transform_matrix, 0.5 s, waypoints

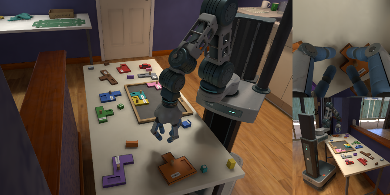R 483 -88 113, 0 0 -100, 45 89 0, 37, tips 0 -28 157, 28 0 158, 0 28 157, -28 0 158. Base. Camera 1063 204 729, -68 -47 -56, -58 81 3
matrix: -0.891 0.455 -0.002 0.483 0.455 0.891 -0.001 -0.088 0.001 -0.002 -1.000 0.113; gripper: 0.037; thumb: 0.000 -0.028 0.157; index: 0.028 0.000 0.158; middle: 0.000 0.028 0.157; ring: -0.028 0.000 0.158
base: 0.000 0.000 0.000

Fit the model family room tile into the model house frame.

matrix: -0.887 0.462 -0.003 0.526 0.462 0.887 -0.001 -0.024 0.002 -0.002 -1.000 0.073; thumb: 0.000 -0.027 0.157
